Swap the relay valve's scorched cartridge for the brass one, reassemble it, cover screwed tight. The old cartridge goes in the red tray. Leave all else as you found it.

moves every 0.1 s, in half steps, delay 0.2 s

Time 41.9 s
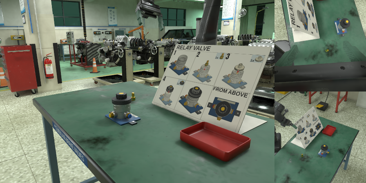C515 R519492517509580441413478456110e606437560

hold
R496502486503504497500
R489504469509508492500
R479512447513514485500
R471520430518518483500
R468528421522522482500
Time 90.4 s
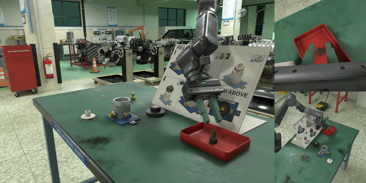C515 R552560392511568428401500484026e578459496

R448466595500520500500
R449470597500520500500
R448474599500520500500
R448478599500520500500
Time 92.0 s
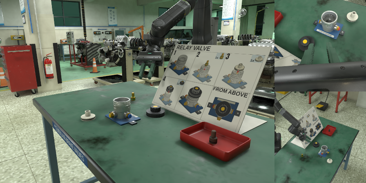C515 R506545476470567432409501541030e583439546

R454546588500520500500
R460558576502520501500
R474560551502516501500
R488550526500510500500
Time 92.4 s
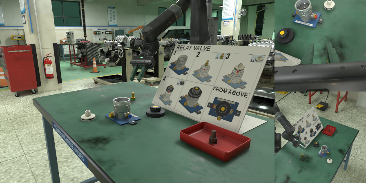C515 R495553496460567438416501554030e577439549

R498528508500506500500
R500508500
R503500499
hold
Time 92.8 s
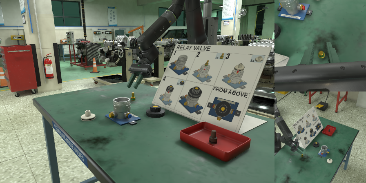C515 R493562501456568441420501560030e568442548

R502502501
R502518501
R502536501501498503500
R502540501
R502532501
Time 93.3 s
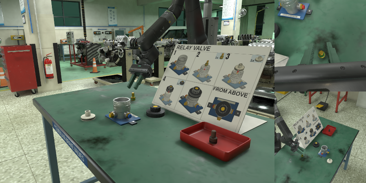C515 R493564501456568441420500560030e566443547

R502516501
hold
hold
R503498499500500500470
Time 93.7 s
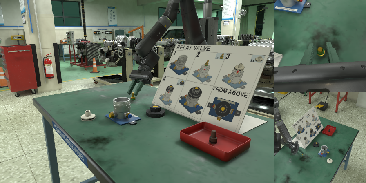C515 R493570501456568441419499559030e558445546

hold
R502500501
R502500501
hold
hold
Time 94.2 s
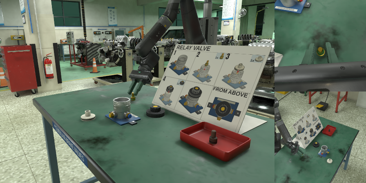C515 R493570501456568441419499559015e558445546

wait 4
R503500499
hold
R504500499
hold
R503500499
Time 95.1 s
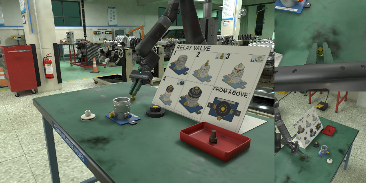C515 R493570501456568441419499559012e558445546

R501494498
R500470492500498500500
R501442484500494500500
R497426461500490500500
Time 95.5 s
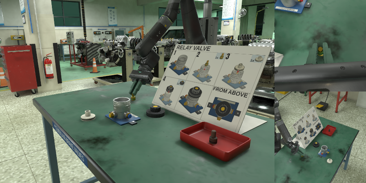C515 R493570501456568441419500559012e559445546

R490428436500488500500
R488440417500488500500
R487452406499488502500
R486462402497488501500
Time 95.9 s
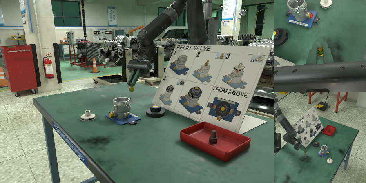C515 R491555491461568438415500553012e570442546

R487470400498488499500
R485478399500488500500
R485482399499488502500
R486492397499486502500
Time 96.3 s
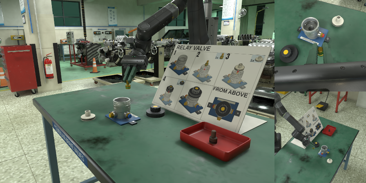C515 R488548469467568434410500544012e570443539

R486500402498486499500
R489512421498490499500
R494520446497492501500
R498514474
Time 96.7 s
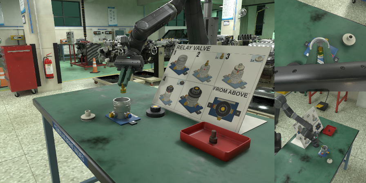C515 R484547447474568431407500536012e563448528

R502504494
R503496503500500500500
hold
hold
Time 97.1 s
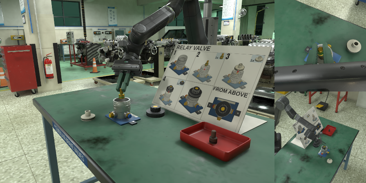C515 R484550442475567430406500533012e560451523

R501516503
R501534503
R499538502
R501530503
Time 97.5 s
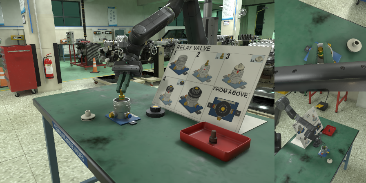C515 R484552442475567430406500533012e559451522

R503524503
R503522503
R501518503
R502512501
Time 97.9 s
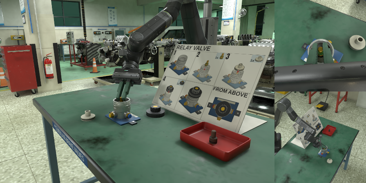C515 R484559442475567430406500533012e555454520

hold
hold
R502502501500500500510
hold
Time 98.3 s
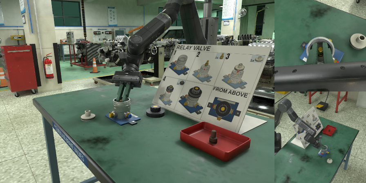C515 R483561442475567430406500533012e554455519

hold
hold
hold
R504496501
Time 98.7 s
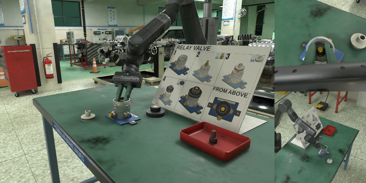C515 R483562442475567430406500533022e554455519

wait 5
R501498503
hold
hold
hold
R503476503
R501456503
R489452503500502500500
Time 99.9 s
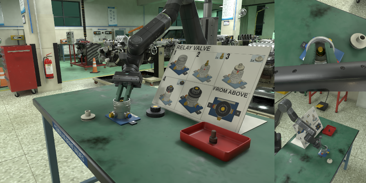C515 R483562442475567430406500533022e554455519

R470464501499504502512
R445476502497506501500
R424488504496508501500
R410504506496510501500
